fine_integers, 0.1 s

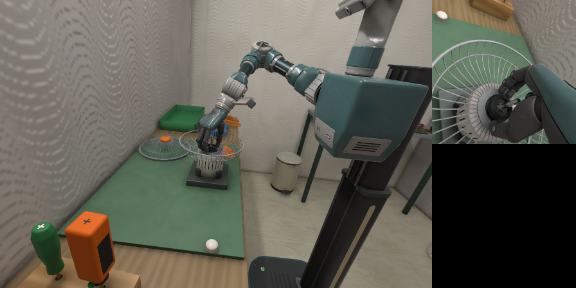R 452 -52 147, 1 0 -100, 66 75 1, 47, tips 15 16 124, 24 77 125, 6 78 125, -10 40 66, -22 39 59. Base. Camera 420 621 464, 2 -91 -42, -99 -6 8
45201,-5214,14654,11118,29343,71,4667,1524,1590,12439,2371,7745,12501,594,7770,12493,-993,4014,6569,-2150,3906,5914,0,0,0

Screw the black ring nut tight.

45164,-5180,14626,11377,29256,81,2175,1522,2459,12438,2371,7064,12501,594,7081,12493,-995,4017,6568,-2074,3922,5870,-2,1,0
